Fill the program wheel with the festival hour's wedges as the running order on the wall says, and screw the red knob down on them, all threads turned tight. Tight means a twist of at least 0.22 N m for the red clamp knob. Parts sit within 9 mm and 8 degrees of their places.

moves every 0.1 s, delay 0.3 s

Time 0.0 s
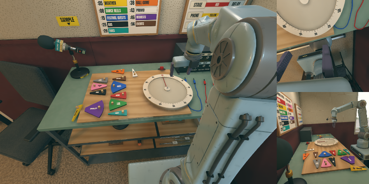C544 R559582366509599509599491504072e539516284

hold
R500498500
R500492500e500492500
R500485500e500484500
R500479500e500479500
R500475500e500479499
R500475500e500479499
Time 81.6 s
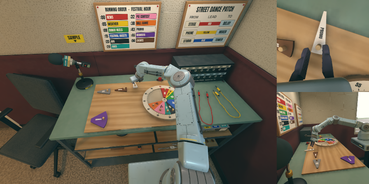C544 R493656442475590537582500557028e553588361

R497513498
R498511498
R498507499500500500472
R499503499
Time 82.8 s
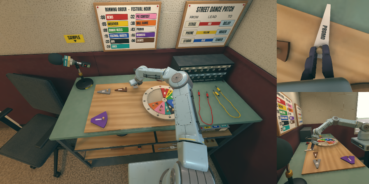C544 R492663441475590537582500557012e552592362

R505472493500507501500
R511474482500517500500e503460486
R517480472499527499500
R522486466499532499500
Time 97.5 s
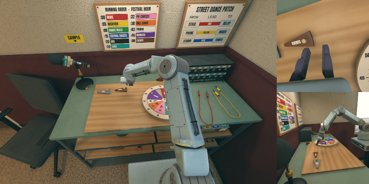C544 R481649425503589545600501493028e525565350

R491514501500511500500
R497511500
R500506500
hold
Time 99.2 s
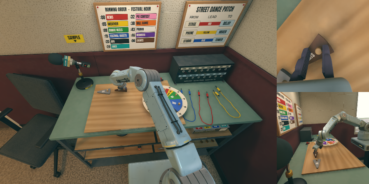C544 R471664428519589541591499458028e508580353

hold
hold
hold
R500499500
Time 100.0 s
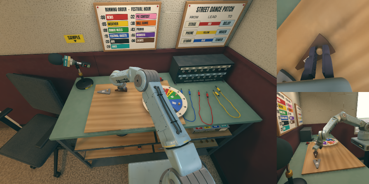C544 R471663428519589541591499458012e508580353

R520473499500486500500
R533478499500477500500
R542484498500471500500
R544489498500469500500
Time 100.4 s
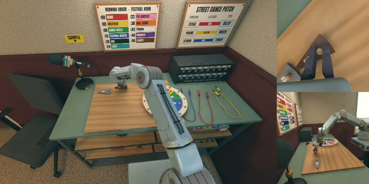C544 R473653428516589542593500464012e516571351

R544493498500468500500
R543496498500469501500
R545497497499469501500
R545498497499469500500
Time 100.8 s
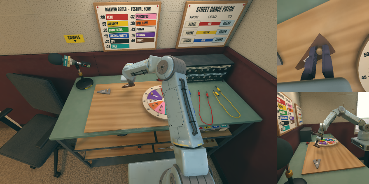C544 R490647427498589545600500506012e542562350

R544500497500468500500
R543501497500468501500
R543503497500469501500
R543505497500469501500
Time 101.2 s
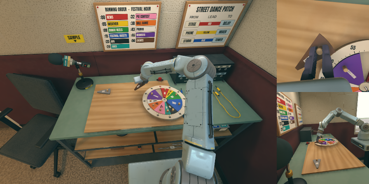C544 R509645425478589539586499551012e572568348

R543507496500469500500
R541510495500470500500
R532513496500476500500e519535498
R519515498499485500500e509526500
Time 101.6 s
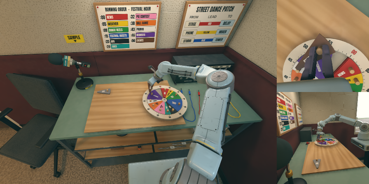C544 R528646424462589524553500585012e594586345

R509516499499492500500
R503513500
R500509500
R499504500
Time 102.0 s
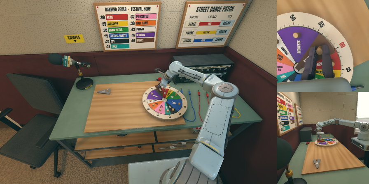C544 R540652422456589511525500597012e600598345

hold
hold
R500501500
R500503500
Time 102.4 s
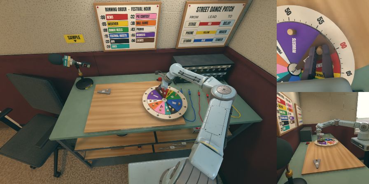C544 R540655422456589511524500597012e600599345

R500505501500500499500
R499506501
R499506501
R500505500
R501505499
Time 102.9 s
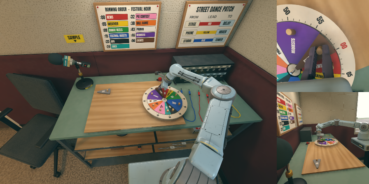C544 R540656423457589511524500597012e599600345

R500505499
R500505500
hold
hold
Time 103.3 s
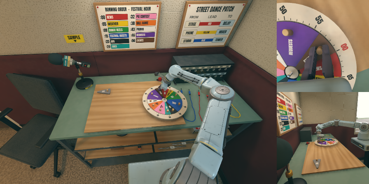C544 R540659422457589511524500597012e600601346

R501500501500500500510
R501499501500500500509
R500492502
R500483503
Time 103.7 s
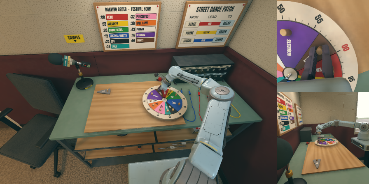C544 R540660423457589511524500597012e599602346

R502480508500505500500
R505482514500512500525
R510485525500522500500
R514490534500529500500
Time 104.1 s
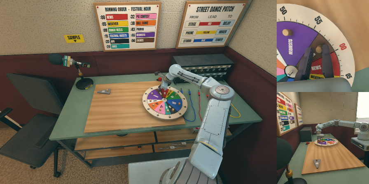C544 R540654424457589512527500596022e598598346

R515494539500533499500
R514497539500534499500
R514499539500534499500
R514502537500533499500
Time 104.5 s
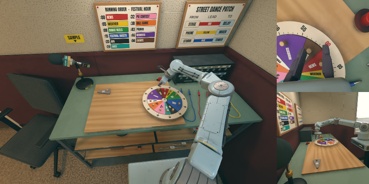C544 R545650436463590525557500582047e592592348

R513505537500534499500
R512507535500533499500
R510512530500528499500
R508515523500522499500
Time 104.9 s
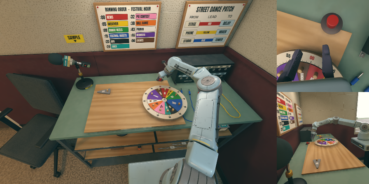C544 R551649452481590539590500544047e578592355

R505516513500513499500
R501514505
R501508500
hold
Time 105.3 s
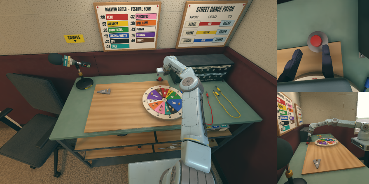C544 R555654464497590543600499507047e564601361

hold
hold
R497508502501500500500
R495515503
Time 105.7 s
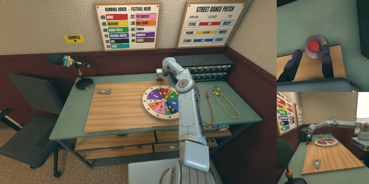C544 R555657465498590543600499506047e563602362

R495517502
R497514500
R498509499
R498507500500500500460
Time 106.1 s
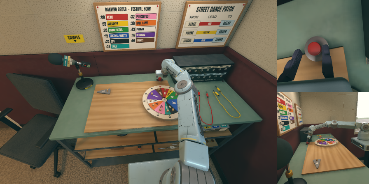C544 R554662465498590544600499506047e562605362

R499504500500500501460
R499502500500500501460
R501500500500500500462
hold
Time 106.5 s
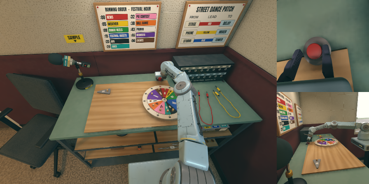C544 R553665465498590544600499506038e562607363

hold
R500499500
R500493500
R500484500
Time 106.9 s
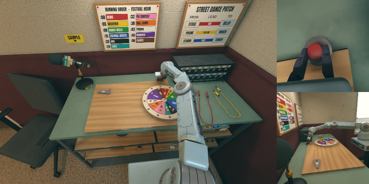C544 R553665465498590544600499506030e562607363

R500473498501499500500
R500466496501496500500
R500469488502489501500
R499479481502482501500
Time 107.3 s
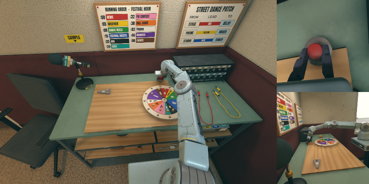C544 R553659465498590545600499506030e563603362

R499483474503476501500
R497486470504472502500
R497489467504470503500
R497492466504469503500
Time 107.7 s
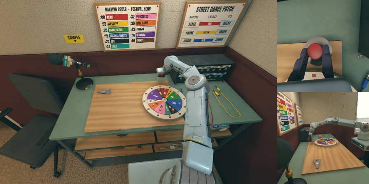C544 R552648457486588546595499531030e577591355

R495495465504468504500e541515480
R495496464503469505500e536522483
R495498464503468505500
R495498464503468505500
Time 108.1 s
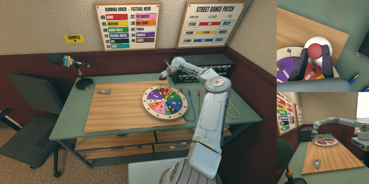C544 R551645443463584539572499569030e595591346

R495500464502469505500
R494501462501468505500e513527494
R494502461500468505500e510531495
R495503461500468505500
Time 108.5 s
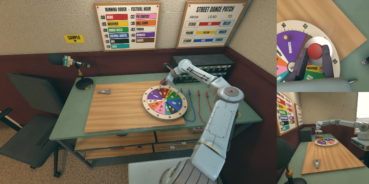C544 R549644427444580521533499594030e606601340

R495504461500469505500
R495506464499471505500
R495509467498474505500e498530502
R496511473498479504500e495544504
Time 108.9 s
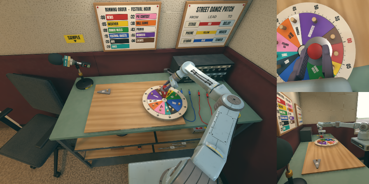C544 R547644410435576492487499599030e610610338

R497515480498484502500e491548504
R498515489499491501500e492534503
R499513497e496519500
R500508499
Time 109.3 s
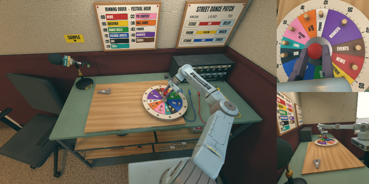C544 R545649398438572469455500589030e608625339

R500504500
R500502500
hold
hold
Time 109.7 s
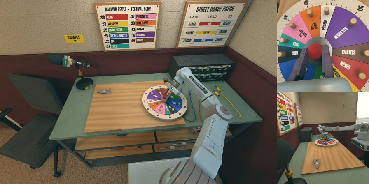C544 R545652398438572468455500589030e607630339

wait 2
R501502500
R501505500
R501506501
R500505501
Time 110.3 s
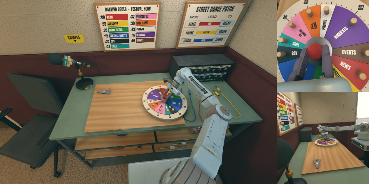C544 R545653398438572468454500589030e607631339

R500505500
R500505499
R500504500
R500503500
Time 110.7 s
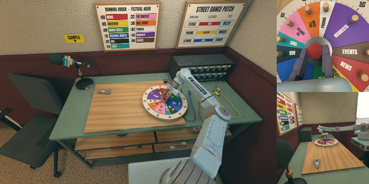C544 R545655398438572468455500589030e607632339

R500503500
R500500500
hold
hold
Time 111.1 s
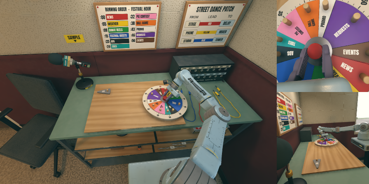C544 R545657398438572468455500589030e607633339

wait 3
R500500500500501500500
R501500501500506500500
R502500501500514500500
R503500502500525500500
R504500502500534500500e524519470
R505500502499538500500e523521467
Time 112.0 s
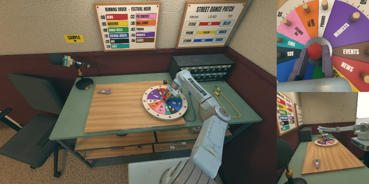C544 R545657398436572473461500592030e609635337

R506500501499538500500e521517468
R506500501499539500500e520509470
R506500500499539499500e523490472
R505500500499535500500e524466478
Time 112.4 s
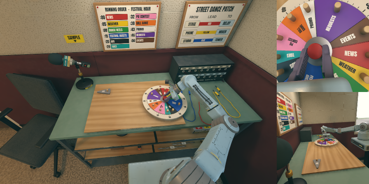C544 R547657399431572507510499600030e619643323

R505499500499531500500e521452485
R505499499499529500500e514448492
R504499499499527500500e507460497
R504500499499525500500e501477502
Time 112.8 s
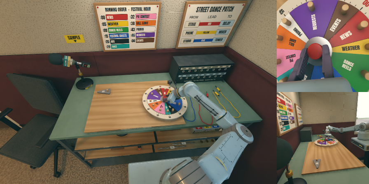C544 R549657399444571543560499580030e628633314

R503500498499525500500e497490506
R503500498499526500500
R503500498499526500500e493493513
R502500498500527500500
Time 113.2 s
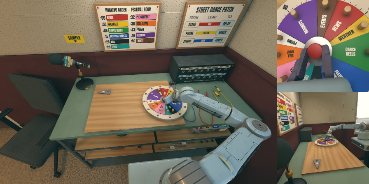C544 R551657397468572562589500546030e630622313

R502500497500528500500e486486522
R502500497500529500500e481485526
R501500497500530500500
R501500496500530500500e473472531
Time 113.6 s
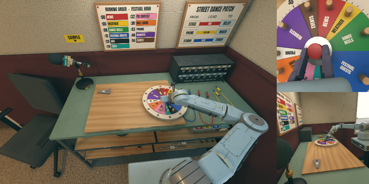C544 R551656396491572569599500513030e625616321

R500500496500530500500e469469531
R500500497500526499500e470471527
R500500497500521499512
R502499497500513500500
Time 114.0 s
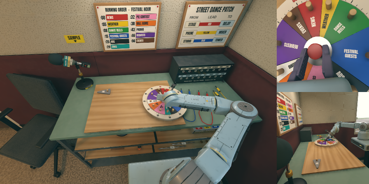C544 R552657394521572566595500469030e614606333

R504500498500503500500
R505500500499490500500e516515488
R502501503498479500500e529528478
R502501504498473501500e529520473
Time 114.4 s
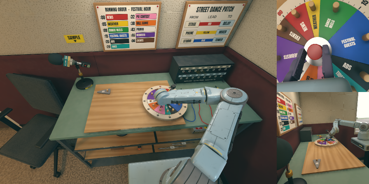C544 R552657393537572559584501446042e608599338

R501500506498471501500e525500472
R500499506497471501500e520488474
R499500505496472501500e515487478
R499500505495473500500e509480483
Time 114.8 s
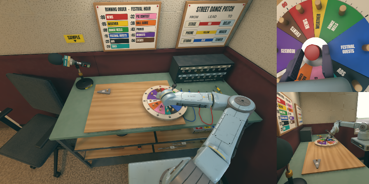C544 R553657395517574566597500475042e619605328

R498501504494474499500e502471489
R498501504494475499500e496464493
R498500504495476499500e491462497
R498499504495477499500e488468501
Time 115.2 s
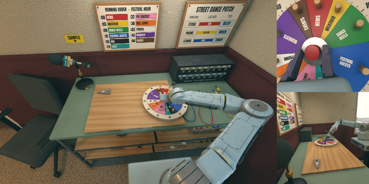C544 R553657397491578562599499516042e623596321

R497499503495479498500e490482504
R497500503495479497500
R498501503495478496500
R497501502495476495500e500518509
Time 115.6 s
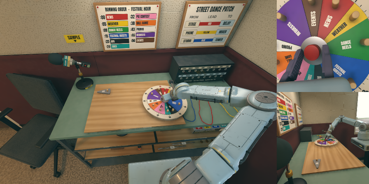C544 R552657398473583549587500549042e619583321

R495501501494471493500
R494501502493467492500
R493501502494463490500e486518523
R492502501496456487500e479513527
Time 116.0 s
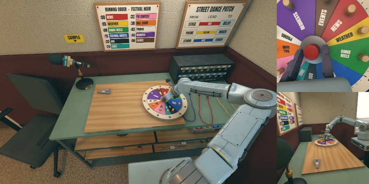C544 R551657399465588531566499575042e618589325

R491502500498450484500e473507529
R490502499500449484500e472503527
R492502497503450485500e478503520
R493501496506448487500e484506515
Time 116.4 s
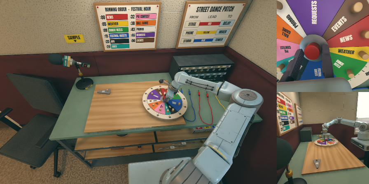C544 R548658400471596504510499599042e610594336

R493501495506450490500e491508509
R494501493506450493500e498511504
R495501493505454496500e503516501
R498500494504463498500
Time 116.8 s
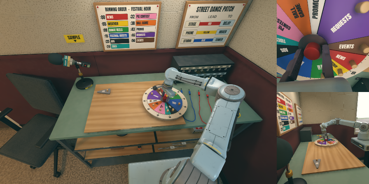C544 R545658399493600495438499579042e603597342

R499500496502475500500
R499500498500489500500
hold
hold
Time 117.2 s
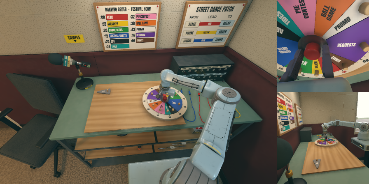C544 R543658396500600500404500528042e604603342

hold
R503501499500500500497
R505501498500500500460
R505501499500500500460
